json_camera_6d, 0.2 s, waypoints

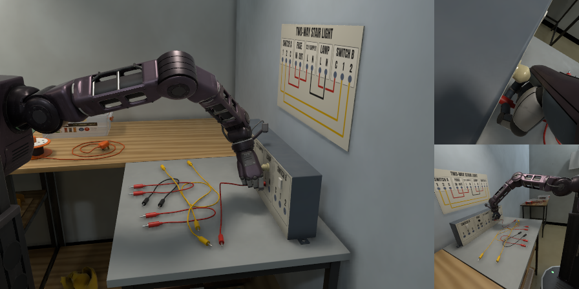R 119 120 1040, 21 75 62, 18 60 -78, 0, tips 13 30 90, 15 48 92, 6 38 52, -9 36 47, -18 35 43. Base. Camera 1309, 0 -95 -32
{"arm": {"position": [0.119, 0.120, 1.040], "rotation": [0.961, -0.276, 0.005, 0.175, 0.596, -0.784], "gripper": 0.000, "thumb": [0.013, 0.030, 0.090], "index": [0.015, 0.048, 0.092], "middle": [0.006, 0.038, 0.052], "ring": [-0.009, 0.036, 0.047], "little": [-0.018, 0.035, 0.043]}, "base": [0.000, 0.000, 0.000]}

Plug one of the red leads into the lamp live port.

{"arm": {"position": [0.127, 0.118, 1.044], "rotation": [0.960, -0.279, 0.007, 0.179, 0.597, -0.782], "gripper": 0.000, "thumb": [0.018, 0.053, 0.073], "index": [0.021, 0.024, 0.070], "middle": [0.006, 0.038, 0.052], "ring": [-0.009, 0.036, 0.047], "little": [-0.018, 0.035, 0.043]}, "base": [0.000, 0.000, 0.000]}
